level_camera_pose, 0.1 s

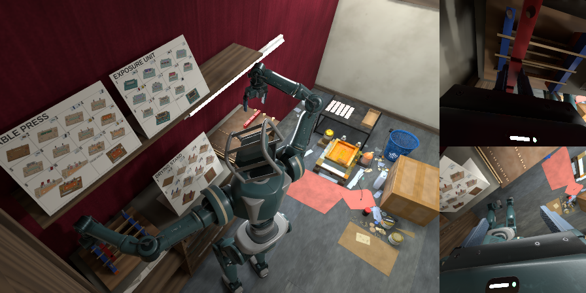R 173 932 1137, 0 100 0, 84 0 54, 110. L -578 1266 525, 0 100 0, 63 0 77, 19. Base. Camera 1430, -1 74 67, 100 1 0
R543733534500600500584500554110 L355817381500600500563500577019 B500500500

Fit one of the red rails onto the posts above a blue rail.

L355817381500600500563500577000
